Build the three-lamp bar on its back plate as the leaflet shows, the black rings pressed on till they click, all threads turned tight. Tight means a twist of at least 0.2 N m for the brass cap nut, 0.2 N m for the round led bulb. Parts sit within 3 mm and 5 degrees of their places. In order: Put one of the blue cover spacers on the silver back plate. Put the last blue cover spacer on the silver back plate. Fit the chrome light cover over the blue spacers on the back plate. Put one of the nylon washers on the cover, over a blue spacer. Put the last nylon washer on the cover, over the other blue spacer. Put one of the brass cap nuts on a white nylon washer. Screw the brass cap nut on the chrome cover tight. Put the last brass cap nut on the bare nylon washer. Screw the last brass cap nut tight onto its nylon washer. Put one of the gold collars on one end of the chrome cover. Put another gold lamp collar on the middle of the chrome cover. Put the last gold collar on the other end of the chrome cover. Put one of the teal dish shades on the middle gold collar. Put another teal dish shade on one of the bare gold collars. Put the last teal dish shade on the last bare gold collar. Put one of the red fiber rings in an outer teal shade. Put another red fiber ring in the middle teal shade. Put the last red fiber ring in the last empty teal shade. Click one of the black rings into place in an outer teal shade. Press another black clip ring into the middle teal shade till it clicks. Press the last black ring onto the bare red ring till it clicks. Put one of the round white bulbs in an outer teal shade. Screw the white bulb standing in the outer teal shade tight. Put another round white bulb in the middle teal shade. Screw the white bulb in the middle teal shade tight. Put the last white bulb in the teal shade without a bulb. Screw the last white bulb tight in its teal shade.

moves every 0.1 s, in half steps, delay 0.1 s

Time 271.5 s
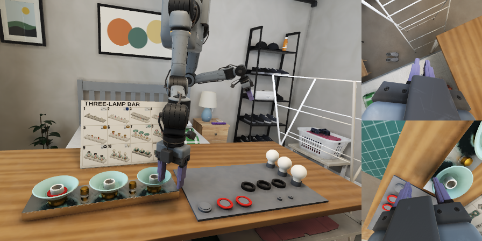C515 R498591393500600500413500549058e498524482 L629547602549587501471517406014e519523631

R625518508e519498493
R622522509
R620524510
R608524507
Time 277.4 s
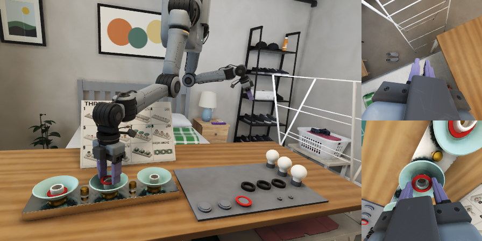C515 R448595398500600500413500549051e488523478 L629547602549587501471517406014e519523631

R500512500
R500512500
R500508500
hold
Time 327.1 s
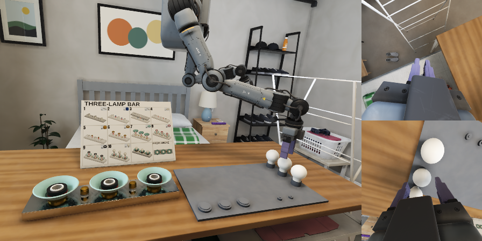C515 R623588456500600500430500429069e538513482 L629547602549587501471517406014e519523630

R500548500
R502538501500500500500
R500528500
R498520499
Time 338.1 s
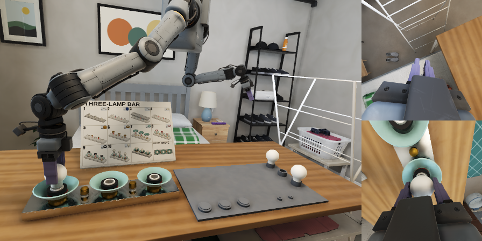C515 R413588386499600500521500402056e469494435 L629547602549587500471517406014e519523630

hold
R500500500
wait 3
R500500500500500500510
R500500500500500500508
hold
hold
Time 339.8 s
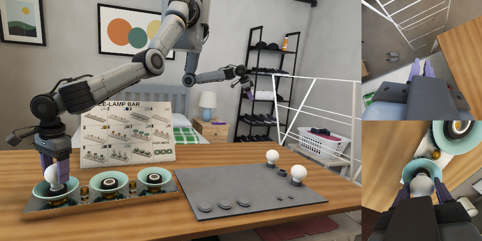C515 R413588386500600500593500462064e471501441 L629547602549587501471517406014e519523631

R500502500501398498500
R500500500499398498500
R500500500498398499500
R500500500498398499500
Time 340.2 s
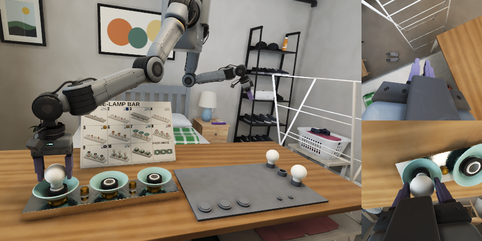C515 R413589386500600500595500530064e470506449 L629547602549587501471517406014e519523630

R500500500500398500500
R498500499500398500500
R500500500501398498500
R500500500499398498500
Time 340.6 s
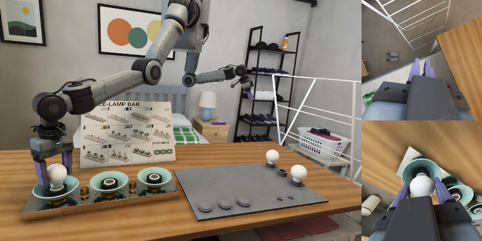C515 R413589386500600500546500589064e467509454 L629547602549587501471517406014e519523630

R500500500498398499500
R500500500500398500500
R500500500500398500500e467486505
R500500500501398498500
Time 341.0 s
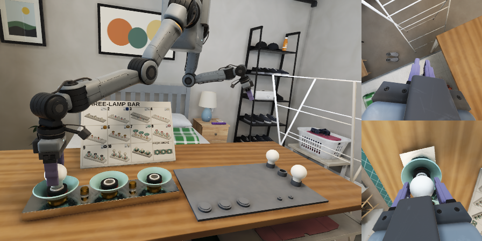C515 R413589386500600501460499592064e463508456 L629547602549587501471517406014e519523630

R500500500501398498500
R501498498499398498500
R500500500498398499500
R499500502500398500500
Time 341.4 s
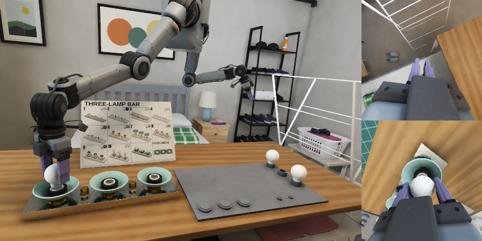C515 R413589386500600500407500536064e456504456 L629547602549587500471517406014e519523630

R500500500500398500500
R499498498501398498500
R500500500501398498500
R500498500500398500500
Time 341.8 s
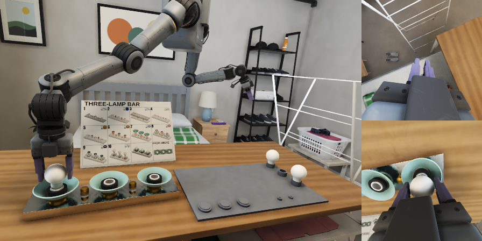C515 R413589386500600500405500468064e449497454 L629547602549587500471517406014e519523630

R499500502500398500500
R500500500500398500500
R501500498500398500500e492480483
R500500500500398500500
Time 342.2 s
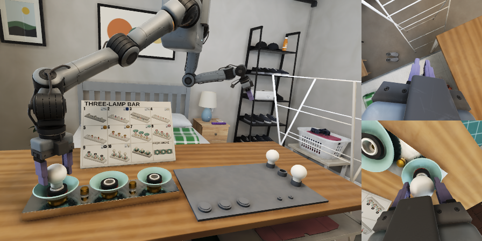C515 R413589386499600500464500407064e445490450 L629547602549587500471517406014e519523630

R500500500500400500500e497486489
R498498499500432500500
R499500502500474500500
R500500500
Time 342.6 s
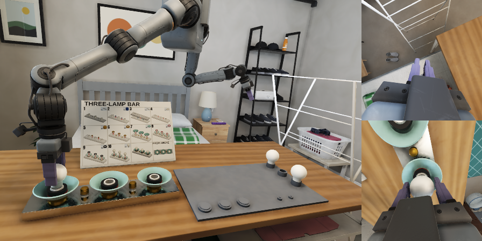C515 R413589386500600500523500403064e444487447 L629547602549587501471517406014e519523630

hold
R501500498500500500489
R500500500
hold
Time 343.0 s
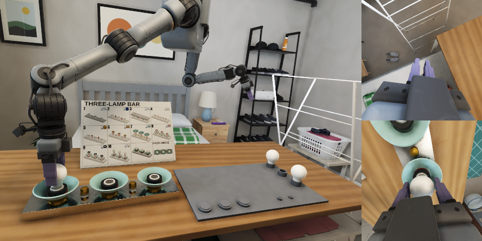C515 R413589386499600500524500403064e444487447 L629547602549587501471517406014e519523630

hold
hold
hold
R500500500500504500500
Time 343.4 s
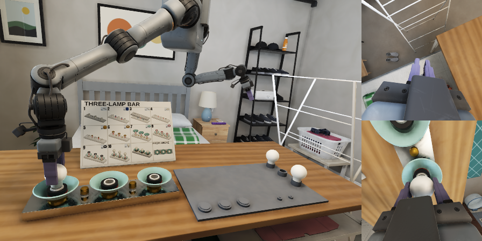C515 R413589386499600500524500403056e444487447 L629547602549587501471517406014e519523630

R500500500500536500496
R500500500500576500500
R500500500500598500500e506522516
R500500500500602500500
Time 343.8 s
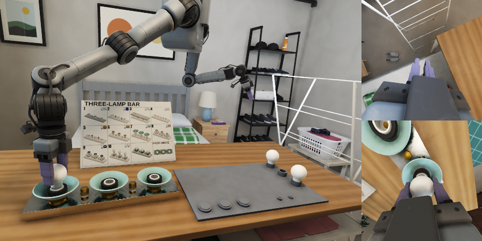C515 R413589386499600500485500401056e445489448 L629547602549587501471517406014e519523630

R500500500500602500500
R500500500500602500500
R500500500498602499500e517532519
R500500500498604499500
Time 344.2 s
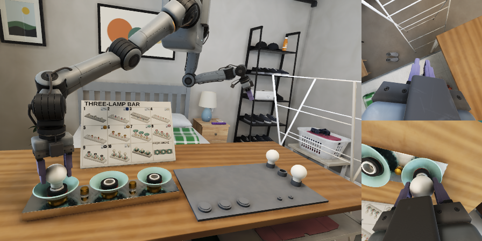C515 R413589386499600501426500433056e447494452 L629547602549587501471517406014e519523630

R500500500500604500500
R500500500500602500500
R501500498500602500500
R501500498500602500500
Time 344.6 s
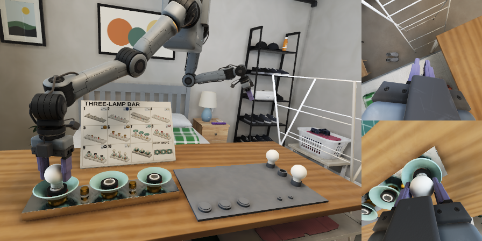C515 R413589386500600500401500515056e452501455 L629547602549587501471517406014e519523631

R501500498500602500500
R501500498500602500500
R501500498500602500500
R501500498500602500500
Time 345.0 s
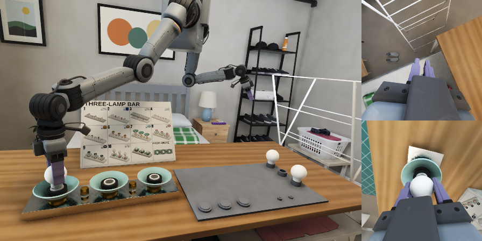C515 R413589386500600501441500581056e459506456 L629547602549587501471517406014e519523631

R501500498499602502500
R501500498499602502500
R501500498500602500500
R501500498500602500500
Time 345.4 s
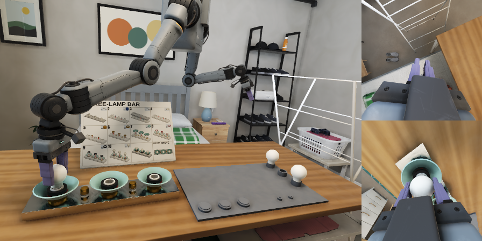C515 R413589386500600500515500599056e465509455 L629547602549587501471517406014e519523631

R501500498499602502500
R501500498499602502500
R501500498500602500500
R501500498500602500500
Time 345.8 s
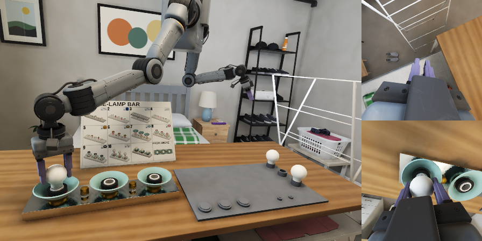C515 R413589386500600500574500567056e469508451 L629547602549587501471517406014e519523630

R501500498499600502500
R501500498499602502500
R501500498500602500500e502478471
R501500498500602500500
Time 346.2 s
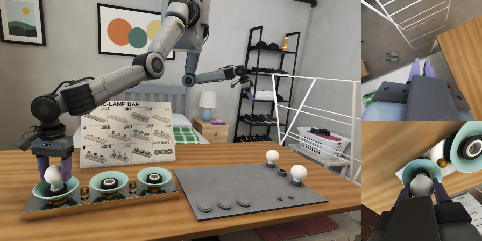C515 R413589386500600500599500485056e470503444 L629547602549587500471517406014e519523630

R501500498500602500500
R501500498500602500500
R500500500500602500500
R500500500500598500500
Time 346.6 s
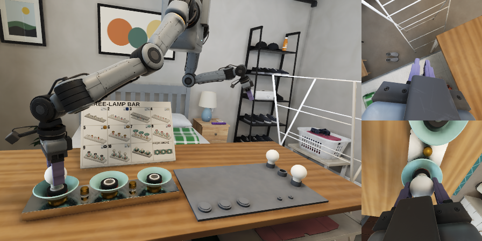C515 R413589386500600500567500426056e470498438 L629547602549587500471517406014e519523630

R501500498500566500500
R501500498500526500500
hold
hold
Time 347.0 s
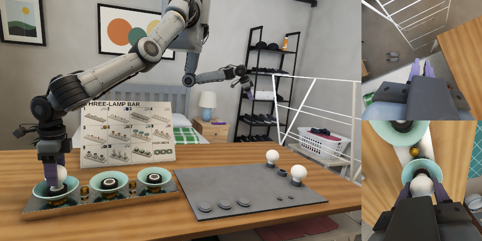C515 R413590386500600500523500403056e468494435 L629547602549587500471517406014e519523630

R501500498500500500510
R501500498500500500508
hold
hold
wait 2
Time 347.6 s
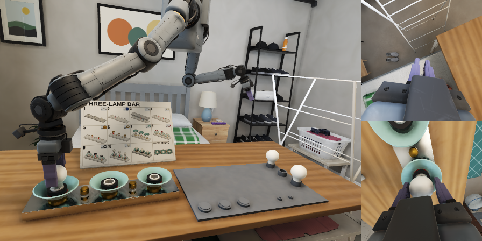C515 R413590386500600500523500403064e468494435 L629547602549587501471517406014e519523630

R499500502500482500500
R499500502500442500500
R498500501500410500500e512530524
R500500500500398500500
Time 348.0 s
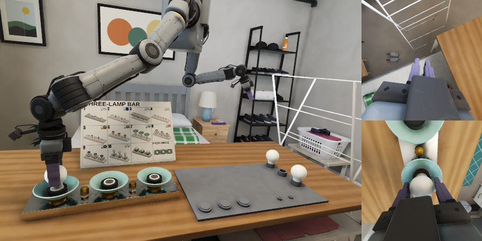C515 R413589386500600500542500409064e469495436 L629547602549587501471517406014e519523630

R502502501500396500500e509536536
R501500498500396500500
R499502502500396500500
R500500500498398499500
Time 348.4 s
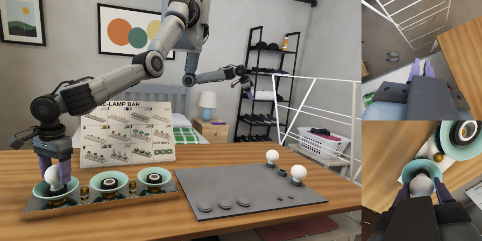C515 R413589386500600500594500466064e470502443 L629547602549587501471517406014e519523630

R500500500498398499500
R498500499498396499500
R498500499500398500500
R500500500500398500500
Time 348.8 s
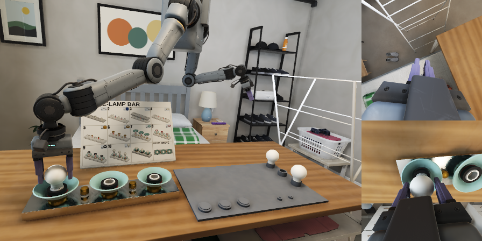C515 R413589386500600500585500552064e469507450 L629547602549587501471517406014e519523630

R500500500498396499500
R500500500499398498500
R499500502501398498500
R500500500500398500500
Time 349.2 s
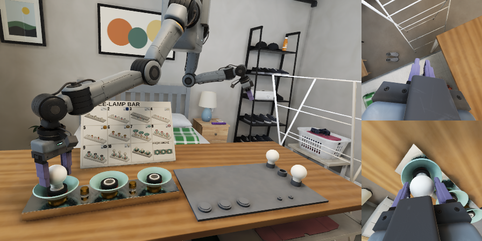C515 R413589386500600500523500597064e466509454 L629547602549587501471517406014e519523630

R500500500500398500500
R500500500500396500500
R498500499499398498500
R500500500501398498500e463476498
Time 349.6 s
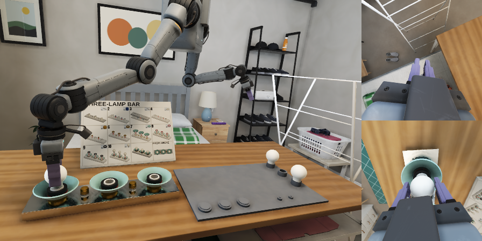C515 R413590386499600500446499584064e461508457 L629547602549587501471517406014e519523630

R501498498500398500500
R500500500501398498500
R499502502501398498500
R498498499498396499500
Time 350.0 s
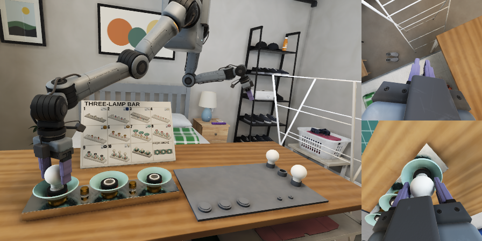C515 R413590386500600501405499531064e454502456 L629547602549587500471517406014e519523630

R501498498500396500500
R502500501501398498500
R500500500501398498500
R499500502500398500500
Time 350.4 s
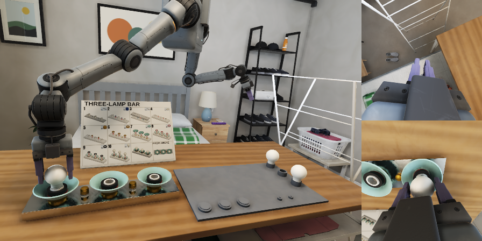C515 R413590386500600500416500445064e448495452 L629547602549587500471517406014e519523630

R500498500500398500500
R501498498500396500500
R501500498500396500500e496482484
R500500500500398500500
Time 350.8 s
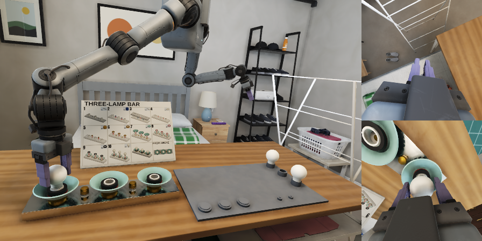C515 R413589386500600500471500404064e445489448 L629547602549587500471517406014e519523630

R499500502500414500500
R498498499500454500500
R500500500500486500500
hold
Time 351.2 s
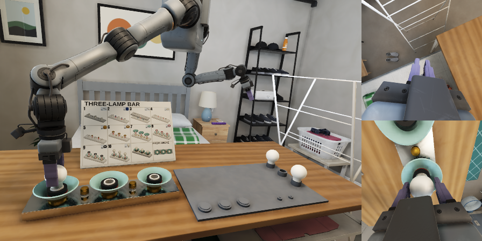C515 R413589386500600500530500405064e445486446 L629547602549587500471517406014e519523630

hold
hold
R500500500500500500490
hold
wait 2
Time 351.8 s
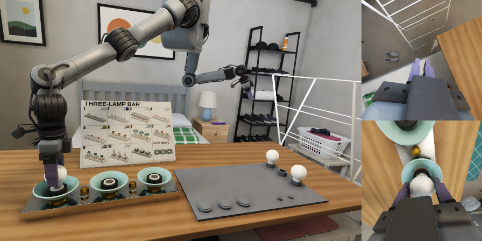C515 R413589386499600500531500405064e445486446 L629547602549587501471517406014e519523630

hold
R501500498500502500496
hold
R501500498500500500500
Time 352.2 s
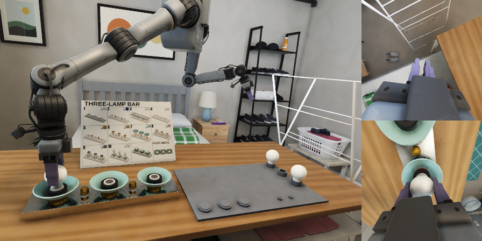C515 R413589386499600500530500405056e445486446 L629547602549587501471517406014e519523630

R501500498500502500500
R501500498500536500500
R501500498500578500500e503514513
R501500498500600500500
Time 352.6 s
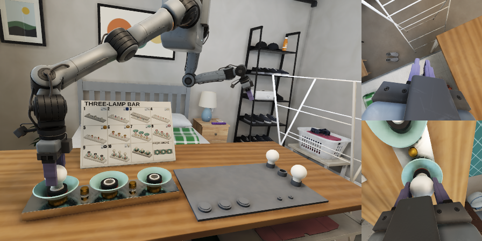C515 R413589386499600500511500401055e445487446 L629547602549587501471517406014e519523630

R501502498500604500500
R501502498500604500500
R501502498498604499500e509526519
R501502498498606499500
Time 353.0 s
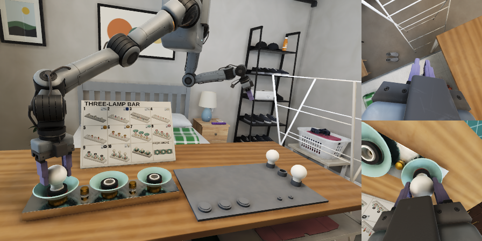C515 R413590386499600501446500416055e446491449 L629547602549587501471517406014e519523631

R501502498500606500500
R501502498500604500500
R501500498498604499500e526538520
R501500498498604499500
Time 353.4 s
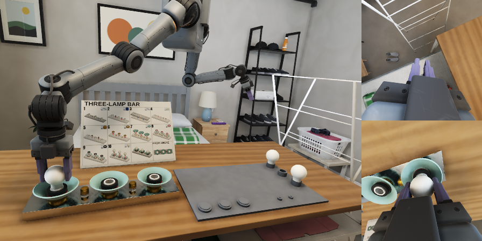C515 R413590386500600501401500489055e449496453 L629547602549587501471517406014e519523631

R501502498500606500500
R501502498500606500500
R501502498500604500500
R501502498499604502500
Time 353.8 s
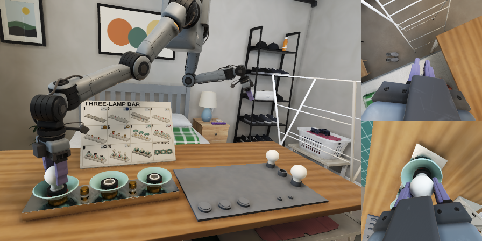C515 R413590386500600501423500564055e456504456 L629547602549587501471517406014e519523630

R500502500499604502500
R500502500498604499500
R500502500500604500500
R500502500500604500500
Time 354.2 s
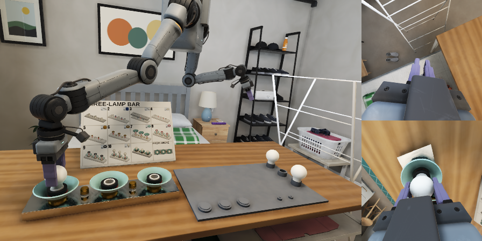C515 R413590386501600500491500600055e463508456 L629547602549587501471517406014e519523631

R500502500500606500500
R500502500500606500500
R500502500499604502500
R500502500499604502500
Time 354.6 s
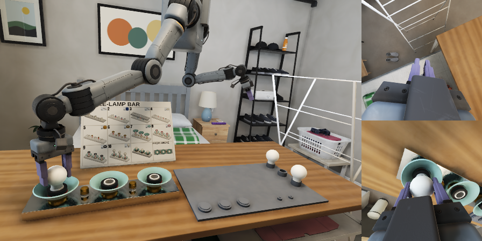C515 R413590386501600500557500582055e467508453 L629547602549587501471517406014e519523630

R500502500500604500500e510490478
R500502500500604500500
R500502500499604502500
R501502498500606500500
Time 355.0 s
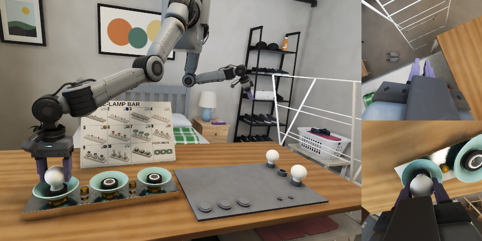C515 R413590386500600500600500507055e470506447 L629547602549587501471517406014e519523630

R501502498500606500500
R501502498500604500500
R501502498500604500500
R500502500500604500500
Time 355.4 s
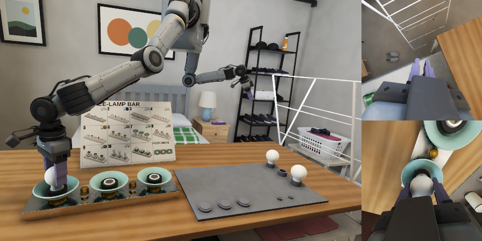C515 R413590386500600500575500434056e470500440 L629547602549587500471517406014e519523630

R502502501500604500500
R504502501500574500500
hold
R502500499500508500500
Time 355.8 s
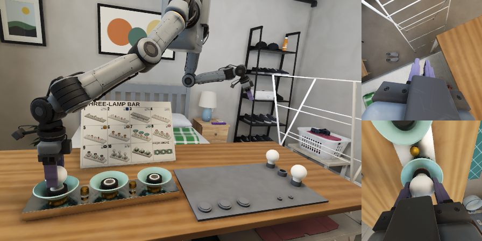C515 R412591386499600500527500404057e468494436 L629547602549587500471517406014e519523630

hold
R502500499500502500513
hold
hold
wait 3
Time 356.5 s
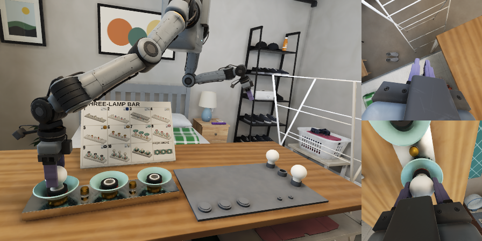C515 R413591386499600500524500403056e468494435 L629547602549587501471517406014e519523630

hold
hold
hold
R500498500500492500500
R498494499500482500500
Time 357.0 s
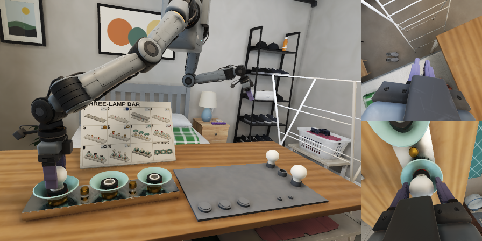C515 R413591386499600500524500403069e468494435 L629547602549587501471517406014e519523630

R500486500500462500500
R500480500500442500500
R499476502500432500500
R498474501500426500500e510526524
